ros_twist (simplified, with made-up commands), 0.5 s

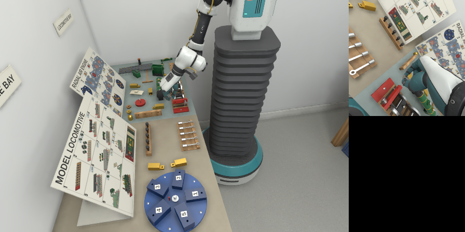R 318 -377 953, -20 0 -98, 52 -85 -11, 0, tips 15 37 124, 16 59 125, 7 45 64, -10 42 57, -22 42 51. Base. Camera 1099 -215 1553, -72 -14 -67, -13 99 -8

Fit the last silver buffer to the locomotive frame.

twist: {linear: {x: -0.005, y: 0.030, z: -0.046}, angular: {x: -0.05, y: -0.31, z: -0.49}}
gripper: {position: 0.000}
thumb: {thumb_x: 0.000, thumb_y: 0.000, thumb_z: 0.000}
index: {index_x: 0.000, index_y: 0.000, index_z: 0.000}
middle: {middle_x: 0.000, middle_y: 0.000, middle_z: 0.000}
ring: {ring_x: 0.000, ring_y: 0.000, ring_z: 0.000}
little: {little_x: 0.000, little_y: 0.000, little_z: 0.000}
cmd_vel: {linear: {x: 0.000, y: 0.000}, angular: {z: 0.000}}
